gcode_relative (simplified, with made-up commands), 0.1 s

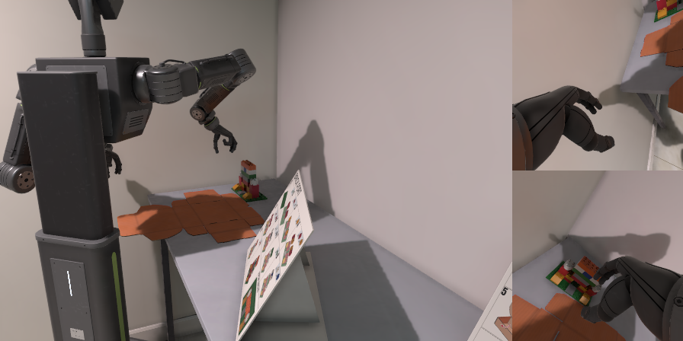R 544 -206 208, 0 0 -100, 60 -80 0, 49, tips 13 9 104, 20 70 105, 5 70 106, -9 34 55, -18 32 50. L 342 199 133, 0 0 -100, -100 0 0, 49, tips 13 -8 104, 20 -70 106, 5 -70 105, -8 -34 55, -18 -33 50. Base. Camera -958 -773 570, 93 26 -27, 27 -96 0

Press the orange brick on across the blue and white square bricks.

M2
